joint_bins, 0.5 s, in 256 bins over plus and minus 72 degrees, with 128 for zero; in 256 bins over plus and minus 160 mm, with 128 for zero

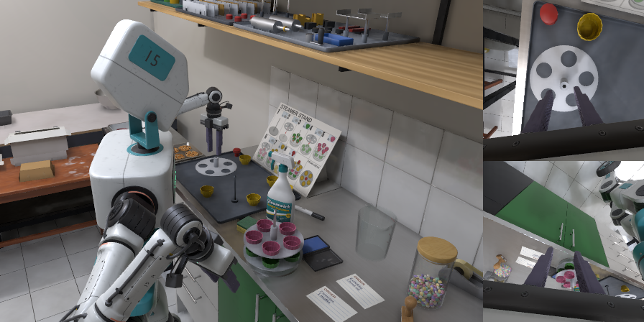R joints 135 114 -88 131 120 -105 -17, 263 -369 212, 34 37 -86, -73 68 1, 44. L joints 127 100 -111 89 84 -105 -149, 304 625 89, 0 -1 -100, 68 -73 0, 44. Torso joints 386. Base. Camera 197 -1117 878, 12 89 -43, 99 -12 2

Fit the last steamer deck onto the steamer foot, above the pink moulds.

128 128 128 128 128 128 128 87 122 128 122 126 129 140 128 88 128 128 128 128
